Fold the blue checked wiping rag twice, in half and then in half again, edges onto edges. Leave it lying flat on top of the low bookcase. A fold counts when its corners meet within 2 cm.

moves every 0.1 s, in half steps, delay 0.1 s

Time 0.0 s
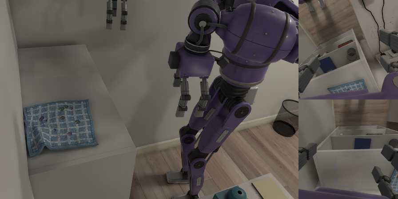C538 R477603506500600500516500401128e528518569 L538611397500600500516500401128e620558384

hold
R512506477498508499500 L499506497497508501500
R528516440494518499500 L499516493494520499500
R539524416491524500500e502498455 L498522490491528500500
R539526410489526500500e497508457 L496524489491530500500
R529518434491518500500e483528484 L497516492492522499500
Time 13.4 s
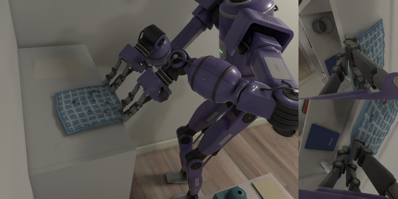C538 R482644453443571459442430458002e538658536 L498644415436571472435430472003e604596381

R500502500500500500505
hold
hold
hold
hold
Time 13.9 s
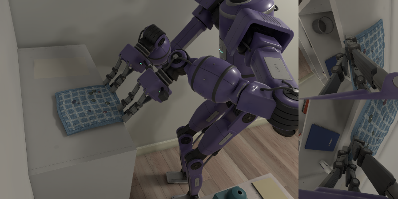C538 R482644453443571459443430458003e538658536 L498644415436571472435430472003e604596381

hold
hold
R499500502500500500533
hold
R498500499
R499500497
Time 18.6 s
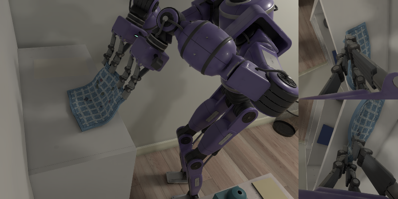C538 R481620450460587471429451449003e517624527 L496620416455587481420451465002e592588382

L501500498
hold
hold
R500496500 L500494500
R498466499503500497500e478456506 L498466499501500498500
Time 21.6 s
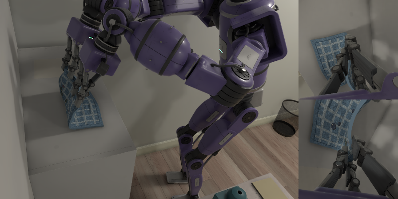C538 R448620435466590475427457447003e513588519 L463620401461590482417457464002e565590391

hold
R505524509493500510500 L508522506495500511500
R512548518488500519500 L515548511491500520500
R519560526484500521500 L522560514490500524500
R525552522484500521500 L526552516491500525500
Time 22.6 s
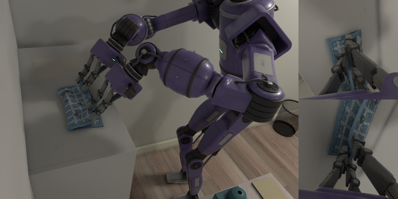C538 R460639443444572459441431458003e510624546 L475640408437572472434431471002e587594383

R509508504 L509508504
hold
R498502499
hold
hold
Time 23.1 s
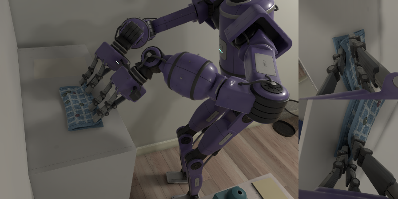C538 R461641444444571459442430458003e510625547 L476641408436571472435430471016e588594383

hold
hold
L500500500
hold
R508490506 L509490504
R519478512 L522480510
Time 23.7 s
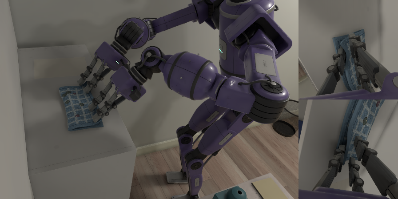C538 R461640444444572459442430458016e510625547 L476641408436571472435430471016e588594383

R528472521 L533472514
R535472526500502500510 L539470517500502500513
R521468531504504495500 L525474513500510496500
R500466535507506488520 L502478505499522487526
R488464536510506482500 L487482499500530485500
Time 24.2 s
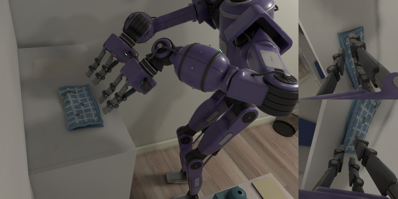C538 R468632451444573461440432458018e508623550 L484633412436573475432431475020e594585382

R487466536511506481523 L485484500500532485528
R489466535510508482500e485456495 L487486501500532485500
R492466534511508485513 L486486503500532485517
R490466533512508483500 L486490503499532487500
R492470529510508482513 L485492504499532487519
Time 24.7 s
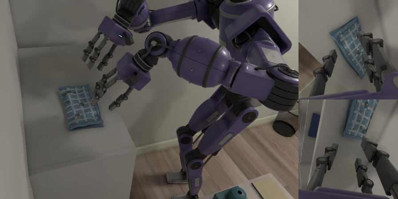C538 R465622461455585472427447457058e505612549 L480629412443582494418443499068e592583382

R493476525510508482500e491458496 L485496504500532485500
R494478524510506482512e488448502 L485498504500532485518
R495478522509506484500e488444502 L483498504499532487500
R496482518509508484513e492446499 L483498504499532487519
R496488514512508483500e494446493 L483500504499532487500
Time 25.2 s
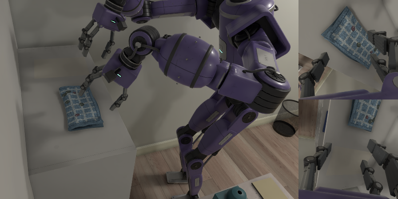C538 R463616467468593483417464458079e502599549 L476628413456589510415455525096e581588384

R498492510512508483505e498448490 L482498505499532487509
R498496506507506488500e499462493 L482502505496532485500
R499496502503502493500 L481502505490530487500
Re500490500 L482506507488530488500
L482508507488530488500
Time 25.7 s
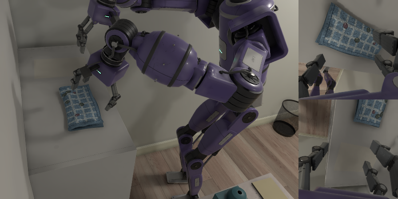C538 R463614469479597491411477460089e502590547 L471628414471594517420466550110e569591389

L482512507488530488500
L480518506487530490500
L477520507487530490500
L477522507485530489500
L478524510485530489500
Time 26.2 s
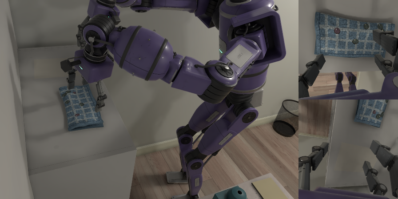C538 R463614469479597491411477460089e502589547 L465633417488599512438483577110e552592399

L477526512487530490500
L476528511487530490500
L476528509487528490500
L483520508491520492500
hold
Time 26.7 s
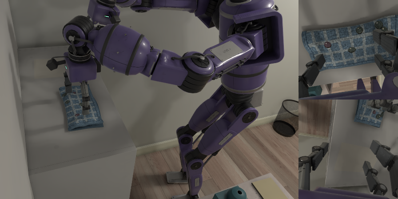C538 R463614469479597491411477460089e502589547 L459639419500600502460498591110e542593408

hold
hold
L500512500
L498522499
L498526499
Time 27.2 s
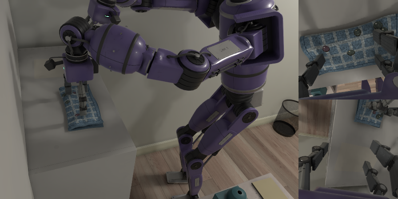C538 R463614469479597491411477460089e502589547 L458641420501600500463500593110e540593410

L500522500500498500500
L504512495500484500500
L509506489500470500500e511498490
L510508482498462499500
L510506482498460499500
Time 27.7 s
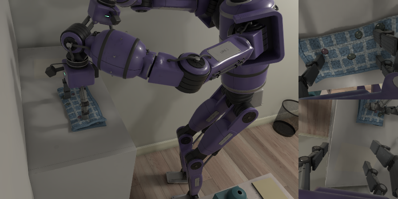C538 R463614469479597491411477460089e502589547 L459645419501600501452500588111e541595409

L512506483498462499500
L514506482498462499500
L514506482498460499500
L514506482499460497500
L514506482499460497500
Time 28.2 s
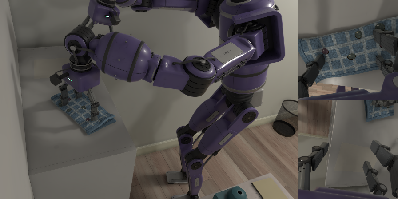C538 R463614469479597491411477460089e502589547 L462645415500600500424500565110e545595406

L515506485498460499500
R498500499 L515506485498462499500
L518506484499462497500
L518506484499460497500
L517506486499460497500
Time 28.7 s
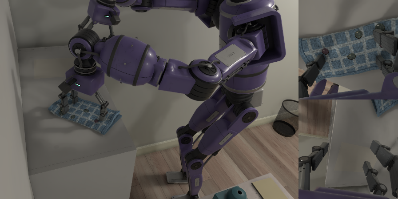C538 R463614469479597491411477460089e502589547 L466645411500600500406500534110e549596402

L520506485499462497500e517496486
L522506485499462497500
L522506485499460497500
L522506485501460498500
L523506488501462498500
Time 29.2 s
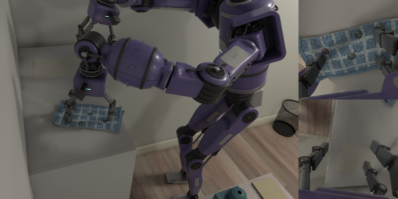C538 R463614469479597491411477460089e502589547 L471645408500600500400500498110e554596398

L524506489499462497500
L525506487499460497500
R500500500 L524504489499462497500
L515494491501478498500
L508482497500492500500
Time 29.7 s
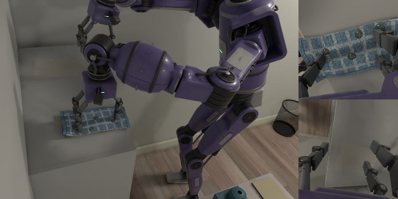C538 R463614469479597491411477460089e502589547 L477645405500600500407500463110e560596394

L515460505495498511500
L529446513490500524489
L547452518487500529500
L555468524487500529477e595458463
L559478526487500529500
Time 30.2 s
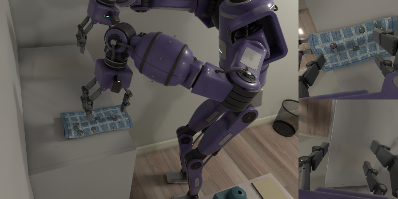C538 R463614469479597491411477460089e502589547 L484635407484599493410483461110e572590388

L561482526489500530466
L557490525489500530500
L548492521487500529491
L531508514487500529500
L517526507487502529496
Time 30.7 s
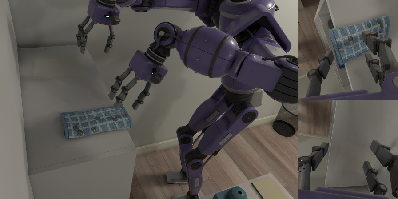C538 R463614469479597491411477460089e502589547 L500630414454586479421449465070e601573383

L509544504487502529500
L506554502489500530500
L494550498491500526500
L483538495491502520500
L486522496495500511500
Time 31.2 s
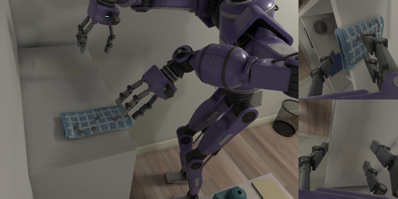C538 R463614469479597491411477460089e502589547 L500642415433568470438426473066e604576382

L494506498498500504500
hold
hold
hold
hold
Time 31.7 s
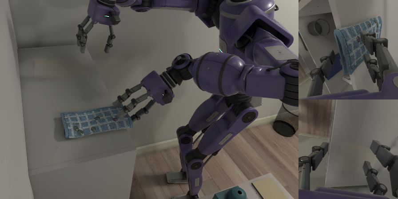C538 R463614469479597491411477460089e502589547 L499644414430565470440424474066e604577382

L497500501500500500460
L497496503501500498460
L501478503506500485460
L506456502512498472500
L506444502515498465460
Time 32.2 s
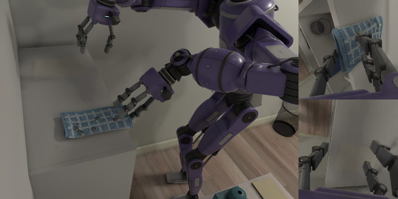C538 R463614469479597491411477460089e502589547 L499639415438573472433432470036e603574382

L500444500516500463471
L489444495516500463500
L480448491515500465500
L472462490515500465500
L466476487515500465500
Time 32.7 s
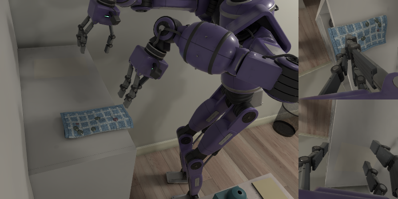C538 R463614469479597491411477460089e502589547 L496625413466593485415463462004e590579383

L460488482515500465500
L458494482513500466500
L472498490507500479500
hold
hold
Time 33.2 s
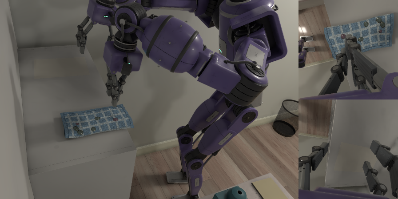C538 R462615469479597491411477460089e502589547 L488623410489599495409488460004e572585388

hold
hold
hold
L522508510494500515540
L548514519488500528540
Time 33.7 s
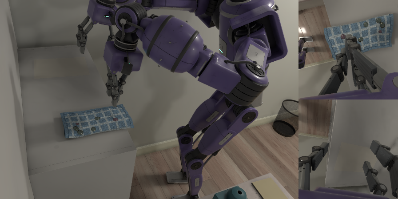C538 R462614469479597491411477460089e502589547 L488623410487599494409486460004e572585388

L558518521486500533540e603456475
L548522519486500533540
L534530517489500530540
L521534511489500530535
L513540506486500531500
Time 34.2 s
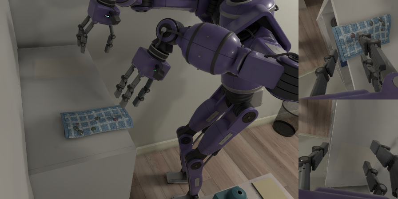C538 R462614469479597491411477460089e502589547 L501630416455587480420451465067e600573383

L509542504486502531500
L506544502487502529500
L500542500487500529500
L486536496491500525500
L478528490493502517500
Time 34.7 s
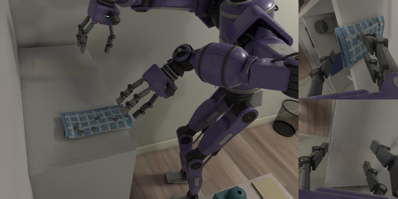C538 R463614469479597491411477460089e502589547 L501642416433569471437427472066e604575382

L483516493496500509500
L494506498498500504500
L500500500
hold
hold
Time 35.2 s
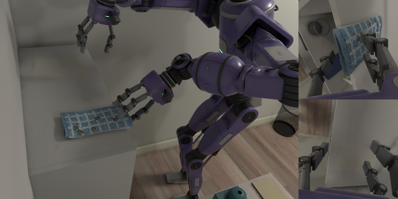C538 R463614469479597491411477460089e502589547 L499644415430565470440424474066e603578382

hold
L500500500500500500460
L500500500500500500460
L500500500500500500460
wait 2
L500500500500500500460
L500500500500500500461
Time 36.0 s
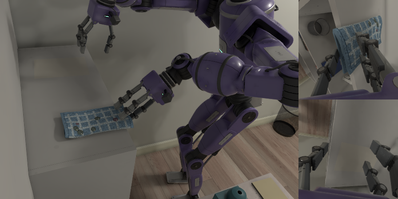C538 R463614469479597491411477460089e502589547 L499644415430565470440424474036e603578382

hold
L502500501500500500497
hold
hold
hold
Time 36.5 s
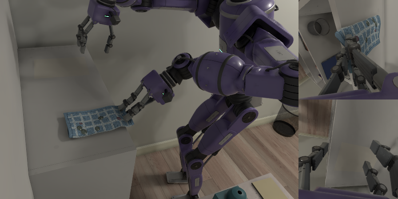C538 R463614469479597491411477460089e502589547 L499644415430565469440424474003e603578382

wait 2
L501480498506500485500
L503456499514498469500
L502440501515500465500
L497440501515500465500
L489442495515500465490
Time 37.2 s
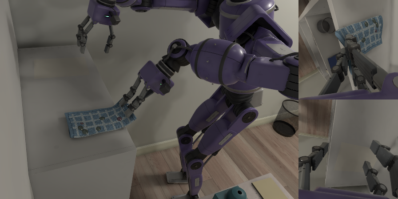C538 R463614469479597491411477460089e502589547 L500634415446580476426441468003e601573383

L480448491515500465500
L472462488515500465510
L466476487515500465500
L459486484515498465500
L457492483513498466500
